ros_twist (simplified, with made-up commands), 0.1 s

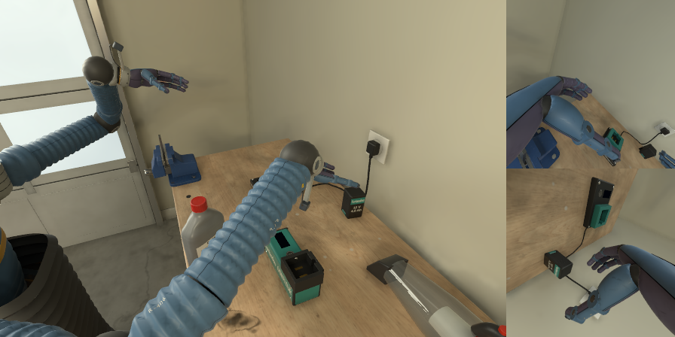R 1070 -206 185, 87 -10 -48, -5 95 -30, 94, tips 15 -13 141, 23 96 142, 6 96 142, -10 97 137. L 701 240 390, 77 -52 -36, -52 -85 10, 116, tips 15 27 139, 23 -111 142, 6 -111 142, -11 -111 137. Camera 640 -740 636, 26 81 -53, 94 -34 -5

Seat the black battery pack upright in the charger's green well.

right_twist: {linear: {x: 0.144, y: 0.087, z: -0.014}, angular: {x: 0.99, y: 0.54, z: 0.00}}
right_gripper: {position: 0.094}
right_thumb: {thumb_x: 0.000, thumb_y: 0.000, thumb_z: 0.000}
right_index: {index_x: 0.000, index_y: 0.000, index_z: 0.000}
right_middle: {middle_x: 0.000, middle_y: 0.000, middle_z: 0.000}
right_ring: {ring_x: 0.000, ring_y: 0.000, ring_z: 0.000}
left_twist: {linear: {x: 0.001, y: 0.005, z: -0.002}, angular: {x: 0.00, y: 0.00, z: 0.00}}
left_gripper: {position: 0.116}
left_thumb: {thumb_x: 0.000, thumb_y: 0.000, thumb_z: 0.000}
left_index: {index_x: 0.000, index_y: 0.000, index_z: 0.000}
left_middle: {middle_x: 0.000, middle_y: 0.000, middle_z: 0.000}
left_ring: {ring_x: 0.000, ring_y: 0.000, ring_z: 0.000}
